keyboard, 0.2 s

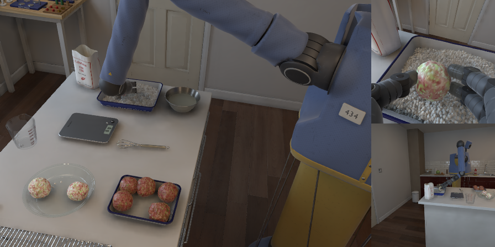R -252 898 1369, -10 56 82, 99 0 12, 44, tips 0 -34 176, 15 31 178, -15 34 178. Base. Camera 1890, 4 62 78, 100 -6 0

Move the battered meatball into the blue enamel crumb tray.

> x15
